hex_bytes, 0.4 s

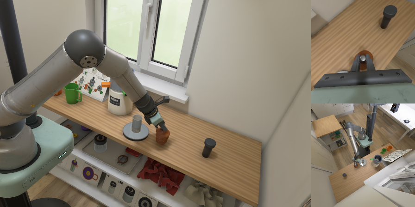R 131 642 790, 57 79 20, 33 0 -94, 17. Camera 749, 8 54 84, 99 -14 0

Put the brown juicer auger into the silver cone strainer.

99B5F546A8BB7F270FFFF
